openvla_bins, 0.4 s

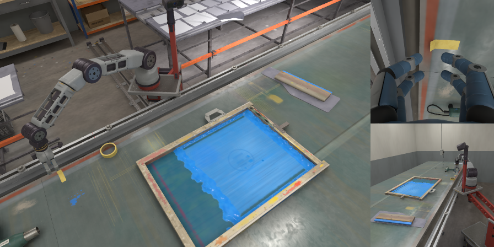R -698 228 1229, -7 75 66, 67 53 -53, 32, tips 18 -24 146, 18 23 146, -18 24 146, -18 -24 146. Base. Camera 1097, -6 -67 -74

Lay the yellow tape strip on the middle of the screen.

132 147 148 129 136 137 68 128 127 128 128 130 129 128 129 128 128 126 129 128 128 128
